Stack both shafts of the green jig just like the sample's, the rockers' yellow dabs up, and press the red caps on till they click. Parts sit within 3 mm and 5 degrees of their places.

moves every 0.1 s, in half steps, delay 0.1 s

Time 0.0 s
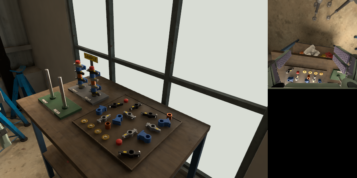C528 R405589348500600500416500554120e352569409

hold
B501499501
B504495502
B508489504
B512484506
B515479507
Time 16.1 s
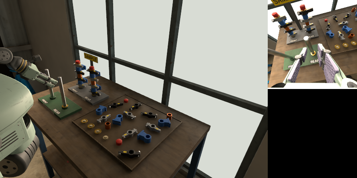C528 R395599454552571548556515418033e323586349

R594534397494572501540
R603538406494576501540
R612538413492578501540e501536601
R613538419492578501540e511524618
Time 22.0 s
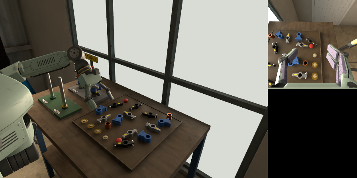C528 R465602424555575464445501417090e350583414

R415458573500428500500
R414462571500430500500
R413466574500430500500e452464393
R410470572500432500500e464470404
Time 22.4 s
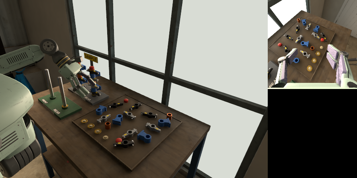C528 R446594440566575497495500400090e336577391

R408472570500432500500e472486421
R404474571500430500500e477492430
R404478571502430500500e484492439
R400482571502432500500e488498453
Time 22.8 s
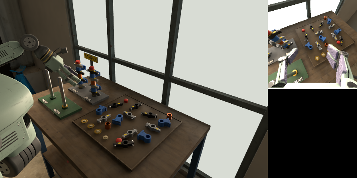C528 R426588455560575530545500411090e331574376

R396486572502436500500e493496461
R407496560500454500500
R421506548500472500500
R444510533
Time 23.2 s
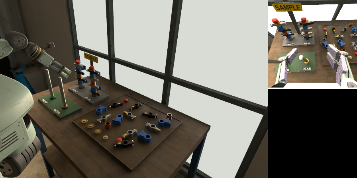C528 R408586467547574548572500431090e329574370

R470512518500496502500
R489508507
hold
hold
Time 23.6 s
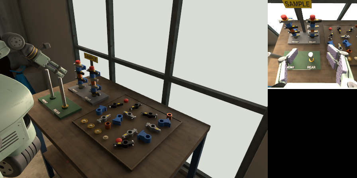C528 R402588471545574550574500433090e329575369

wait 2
R505496495500500500519
R513492490
R527490478
R548492464500502500500e500498500
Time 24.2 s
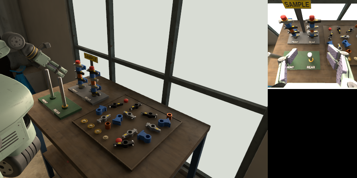C528 R404587469544574550575500433097e329574369

R572496449500510500500e498512516
R589500440500522500500e499514526
R599506435500542500500
R599512435498558500500
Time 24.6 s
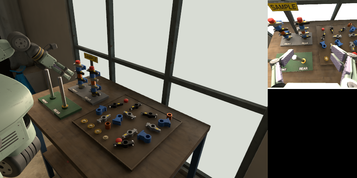C528 R420587458549574545567501426109e329577374

R597518435498568502500
R593522438498572502500
R589526440498572500500
R587530441498570500500
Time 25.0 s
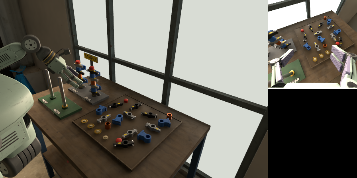C528 R440591444564576516523501403109e334585393

R587536441500570500500
R585540441500570500500
R582544443498570500500
R580548444498570500500e582530592
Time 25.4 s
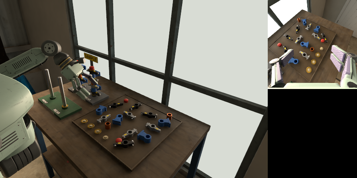C528 R458598431563576482472501404109e347593414

R577554442500570500500
R573558442500570500500
R570562445500570498500
R568566447498568498500e615536564
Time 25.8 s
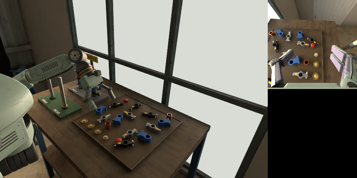C528 R474610419545576453427500431109e369601432

R562570448498566500500e611524550
R560576448498564500500e616524542
R554574453500550500500
R545566458500532500500
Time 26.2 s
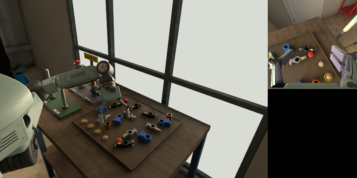C528 R486624409521575437405500468109e387605439

R528544470500514498500
R516524486
R507510495
R504502498502500500500
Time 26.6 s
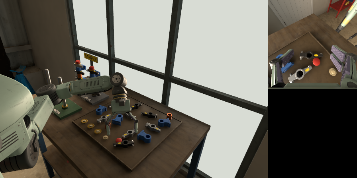C528 R493634402512574434401500483109e398611442

hold
hold
hold
R500522502500502500500
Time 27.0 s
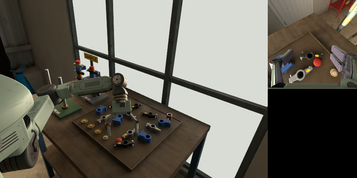C528 R493634402511575435401500483109e398610442

R502544502498506500500
R502550500
R502544500500504500500
R500532500
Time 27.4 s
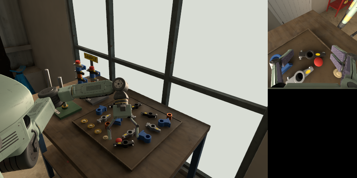C528 R493643402509574433401500486109e399616442

R500522500
R498512500
hold
R500500500
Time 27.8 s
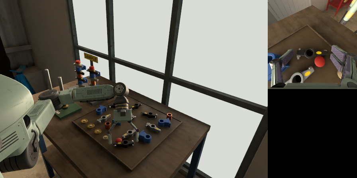C528 R493647402509574434401500487109e399618441

R500500500500500500476
hold
hold
hold
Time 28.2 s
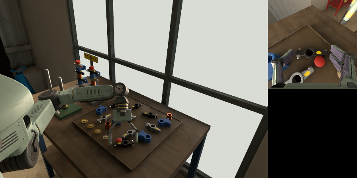C528 R493647402509574434401500487099e399618441

hold
hold
hold
hold
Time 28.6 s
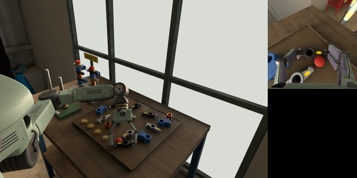C528 R493647402509574434401500487096e399618441

hold
hold
R500492500
R500482500
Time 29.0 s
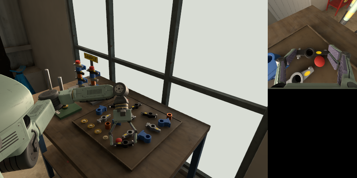C528 R493646402509574434401500487095e399617441

R494460503
R485438506500498500500e486464500
R468416516500490500500e463452497
R449402527500478500500
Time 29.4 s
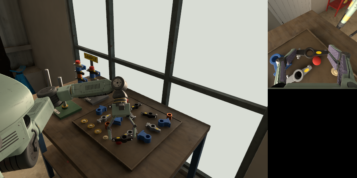C528 R490634404511575434401500484095e395610441

R434406539500458500500
R425410546500440500500
R423422548500434500500
R422428552500430500500
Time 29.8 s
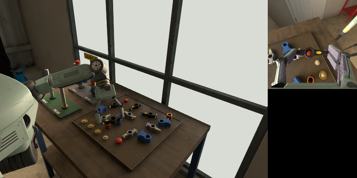C528 R475615413536575444415501447095e370602433

R420436556500430502500e376462415
R419440559500430502500e389462407
R415442561500430500500e401464400
R415446561500432500500
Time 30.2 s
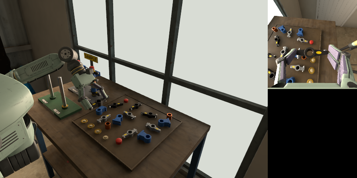C528 R457602426559575470454500411095e346594413

R414452565500432500500
R410456568500428500500
R410460568500430498500
R408464572500428500500e463460400
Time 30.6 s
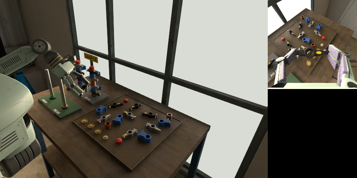C528 R441593438566575499498500400095e335589397

R409470574500430500500e476454408
R407474574502430500500
R405480577502430500500
R405486579502434500500
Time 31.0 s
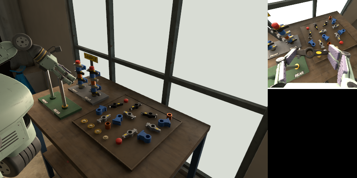C528 R418587456556575536554500416095e328578374

R415496573502450500500
R427504562502468500500
R451510543502484500500
R473510524
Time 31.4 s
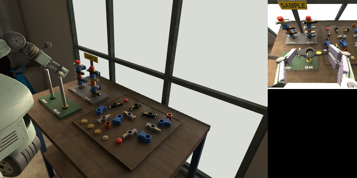C528 R403587470545574550575500433095e329575369

R493506507
hold
hold
hold
hold
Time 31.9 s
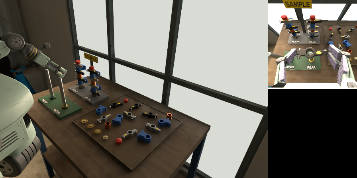C528 R402588471545574550575500433095e328576369

R500506500500498500500
R500514500
R500522498500498500500
R502526498
R500530500
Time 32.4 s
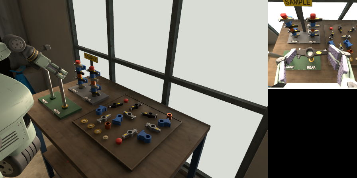C528 R402592471544574551576500434095e328577368

R500538500e495510493
R498550500e493516491
R500562500e491522493
R500572500e489528493
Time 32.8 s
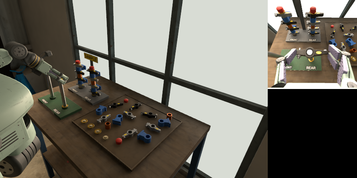C528 R402602471544574551576500435095e326581367

R500574500e491526495
R500578500
R500578500
R498578500
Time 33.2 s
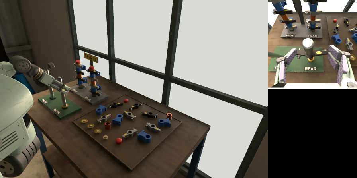C528 R402616471544574551576500435095e325585366

R498576500
R500570500
R500564500
R500548500
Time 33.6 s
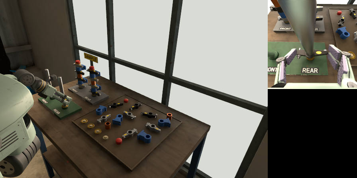C528 R402634471544574551576500435095e323593366

R500530500
R500512500
R500504500500500500514
hold
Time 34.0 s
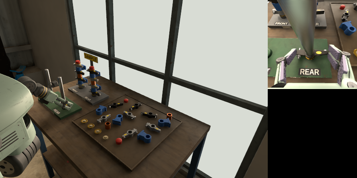C528 R402640471544574551576500435095e322594366

hold
hold
hold
hold
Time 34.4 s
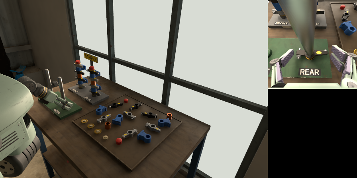C528 R402640471544574551576500435110e322594366

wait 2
R500494498
R499486494
R499472478
R503464457
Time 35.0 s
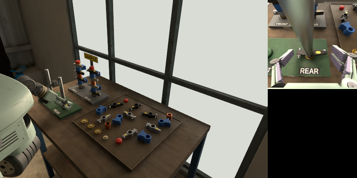C528 R402637469544574551576500435110e322593364

R518462433500506500500
R538464415500514500500
R569472409500530500500
R594484414500546498465
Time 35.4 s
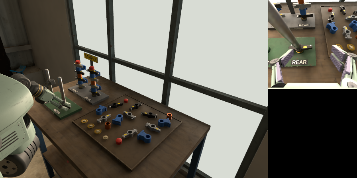C528 R410629452549574547568501427110e322592355

R614496431500558498500
R623502450500560498500
R629506468498560498500
R633508481498562500500
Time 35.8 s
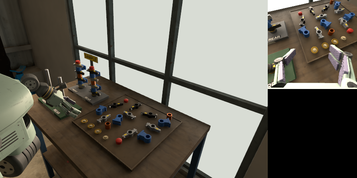C528 R435629440564574522532500405092e324597374

R632510493498562502500
R629510502500560502500
R631508514501558504500
R626508522501554506500
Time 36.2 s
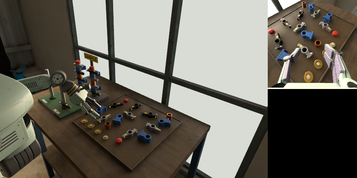C528 R459631439566575495493500400075e335599401

R608506529501536504500
R582506530502518500500
R552502526
R527502519
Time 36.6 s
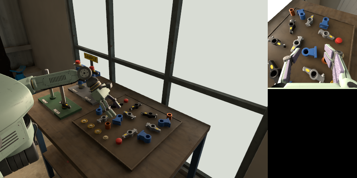C528 R482632446561577480469500405075e361600427

R509500511
R502500504500498500500
hold
hold
hold
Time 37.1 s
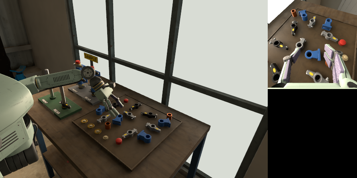C528 R483632447561577480470500405075e362600428

R500522500
R500542500
R498550500
R498544500
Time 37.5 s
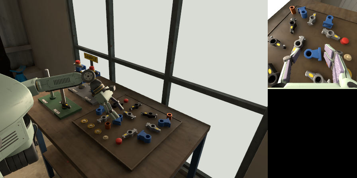C528 R483639447561577481470500405075e361603428

R500534500
R500522500
R500512500
hold
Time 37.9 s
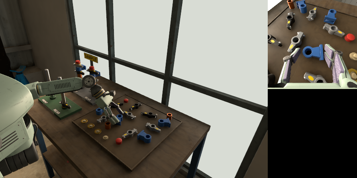C528 R483645447561577481470500405075e361606428

R500500500
R500498500500500500477
hold
R500500500
hold
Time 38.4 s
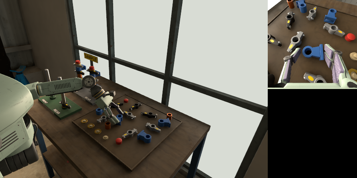C528 R483645447561577481470500405067e361606428

hold
hold
hold
hold
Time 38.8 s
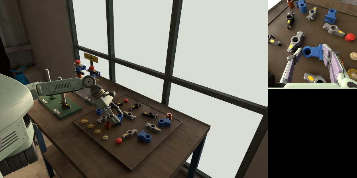C528 R483645447561577481470500405061e361606428

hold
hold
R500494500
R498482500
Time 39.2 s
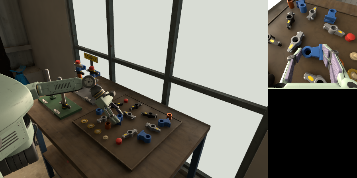C528 R483645447561577481470500405061e361606428

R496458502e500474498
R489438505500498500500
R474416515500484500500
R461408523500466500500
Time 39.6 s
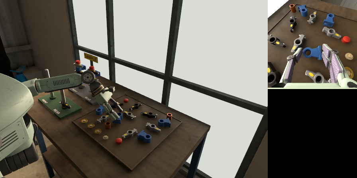C528 R482637447561577481471500404062e360601427

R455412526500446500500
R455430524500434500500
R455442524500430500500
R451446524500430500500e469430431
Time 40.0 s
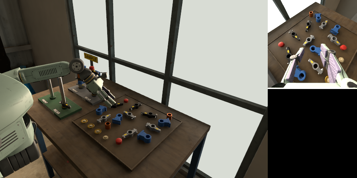C528 R471617453563577508513500401052e349580411

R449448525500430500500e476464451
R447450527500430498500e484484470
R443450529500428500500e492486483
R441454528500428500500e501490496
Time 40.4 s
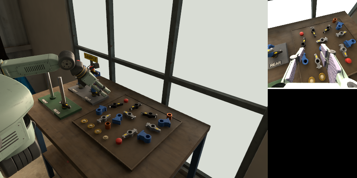C528 R460606459551577539561500421052e345574404

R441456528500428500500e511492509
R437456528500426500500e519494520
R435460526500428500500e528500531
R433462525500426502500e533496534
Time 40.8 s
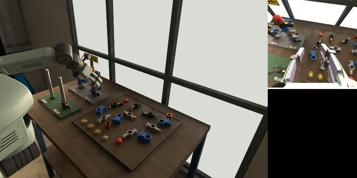C528 R447596465525576560593499462052e348574407

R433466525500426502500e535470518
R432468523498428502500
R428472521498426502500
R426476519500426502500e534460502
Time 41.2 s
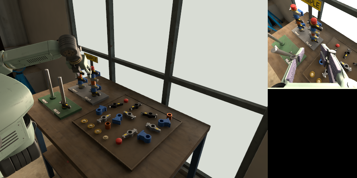C528 R432589470491577564599499515052e355564407

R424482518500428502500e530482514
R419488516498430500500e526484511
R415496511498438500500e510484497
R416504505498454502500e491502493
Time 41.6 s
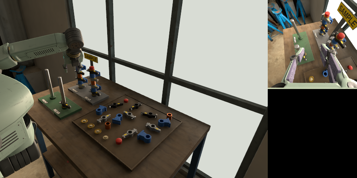C528 R418585473464577553582499557052e359562409

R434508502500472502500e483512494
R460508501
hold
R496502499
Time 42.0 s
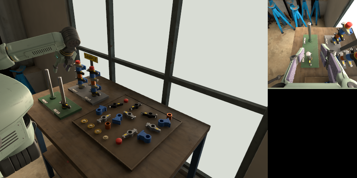C528 R404586474452576544567499574052e356563407

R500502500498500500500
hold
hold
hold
